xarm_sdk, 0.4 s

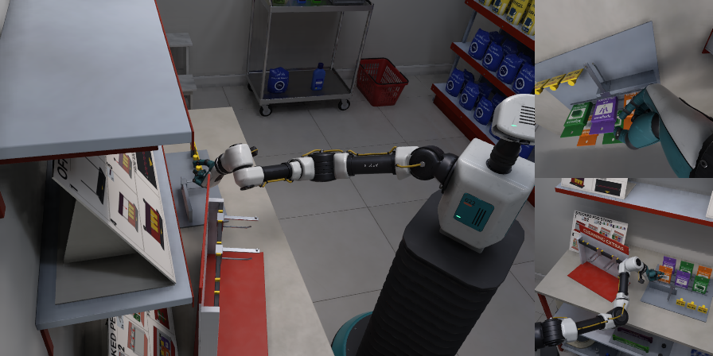R 372 -806 181, -1 -98 -19, 18 18 -97, 6, tips 15 32 124, 16 62 126, 6 43 74, -10 40 66, -21 39 60. Base. Camera 1289 66 1226, -64 -41 -65, -61 79 10
arm.set_servo_cartesian([372.2, -806.1, 180.8, -101.0, 10.3, 177.3])
arm.set_gripper_position(52)
arm.move_thumb(14.8, 31.7, 124.1)
arm.move_index(15.5, 62.0, 125.6)
arm.move_middle(6.3, 43.3, 74.3)
arm.move_ring(-9.9, 40.3, 65.8)
arm.move_little(-21.0, 39.1, 59.7)
base.move(0.0, 0.0, 0.0)

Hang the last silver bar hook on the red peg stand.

arm.set_servo_cartesian([342.2, -824.1, 89.6, -99.7, 10.4, 180.6])
arm.set_gripper_position(51)
arm.move_thumb(14.8, 31.6, 124.1)
arm.move_index(15.4, 61.9, 125.6)
arm.move_middle(6.3, 43.3, 74.4)
arm.move_ring(-9.9, 40.3, 65.3)
arm.move_little(-21.6, 39.1, 59.8)
base.move(0.1, 0.1, 0.0)
